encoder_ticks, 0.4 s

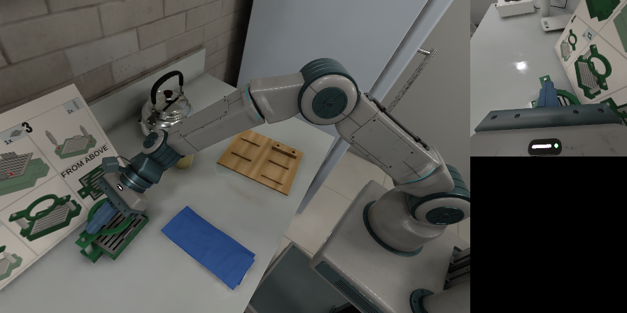R joints -30 57 11 74 73 36 65, 563 559 93, 1 83 -56, 100 0 1, 0. Torso joints 588. Camera 228 601 646, 37 -58 -73, -73 -67 16
1706,2697,2179,2895,2878,2457,2793,0,588

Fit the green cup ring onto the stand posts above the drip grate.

1704,2651,2161,2919,2852,2468,2839,40,588
